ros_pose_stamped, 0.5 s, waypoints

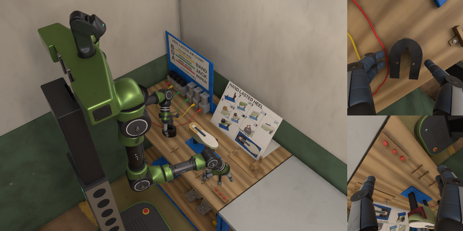R 452 -271 921, 1 21 -98, -82 56 11, 126, tips 0 -75 146, 12 74 146, -12 74 147. L 446 237 847, 6 -6 -100, -66 -75 1, 84, tips 0 51 145, 12 -50 146, -12 -51 147. Base. Camera -202 -1108 2506, 32 62 -72, 86 -51 -6
right_pose: {position: {x: 0.4525, y: -0.2706, z: 0.9212}, orientation: {x: -0.462, y: 0.881, z: 0.091, w: 0.050}}
right_gripper: {position: 0.1261}
right_thumb: {thumb_x: 0.0000, thumb_y: -0.0750, thumb_z: 0.1456}
right_index: {index_x: 0.0115, index_y: 0.0740, index_z: 0.1464}
right_middle: {middle_x: -0.0115, middle_y: 0.0740, middle_z: 0.1465}
left_pose: {position: {x: 0.4459, y: 0.2367, z: 0.8470}, orientation: {x: 0.935, y: -0.351, z: 0.040, w: 0.019}}
left_gripper: {position: 0.0844}
left_thumb: {thumb_x: 0.0000, thumb_y: 0.0510, thumb_z: 0.1450}
left_index: {index_x: 0.0115, index_y: -0.0505, index_z: 0.1465}
left_middle: {middle_x: -0.0115, middle_y: -0.0505, middle_z: 0.1467}
base: {forward: 0.0000, left: 0.0000, turn_left: 0.000}

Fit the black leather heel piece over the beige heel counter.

right_pose: {position: {x: 0.4522, y: -0.2708, z: 0.9212}, orientation: {x: -0.468, y: 0.878, z: 0.089, w: 0.050}}
right_thumb: {thumb_x: 0.0000, thumb_y: -0.0753, thumb_z: 0.1453}
right_index: {index_x: 0.0115, index_y: 0.0740, index_z: 0.1462}
right_middle: {middle_x: -0.0115, middle_y: 0.0741, middle_z: 0.1463}
left_pose: {position: {x: 0.4456, y: 0.2365, z: 0.8433}, orientation: {x: 0.935, y: -0.351, z: 0.041, w: 0.018}}
left_gripper: {position: 0.0742}
left_thumb: {thumb_x: 0.0000, thumb_y: 0.0420, thumb_z: 0.1450}
left_index: {index_x: 0.0115, index_y: -0.0425, index_z: 0.1465}
left_middle: {middle_x: -0.0115, middle_y: -0.0425, middle_z: 0.1467}
base: {forward: -0.0001, left: -0.0003, turn_left: 0.000}
